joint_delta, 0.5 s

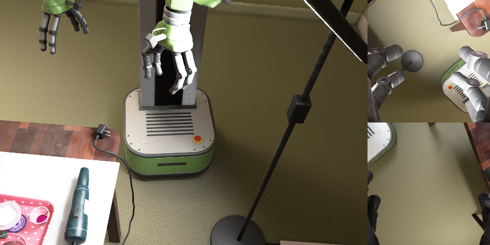R joints 55 -47 52 109 137 140 110, 256 -370 950, 19 4 -98, 81 -58 13, 126, tips 18 -74 147, 18 74 147, -18 74 147, -18 -74 147. L joints -31 26 22 79 58 -146 132, 558 -86 1061, 23 -13 -97, -72 -69 -8, 66, tips 18 43 147, 18 -39 147, -18 -39 147, -18 39 147. Torso joints 801. Camera 1229 -159 1712, -63 12 -77, 10 99 7

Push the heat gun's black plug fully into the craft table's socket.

L396552477450454479374482t500488499i500513499m500513499r500487499
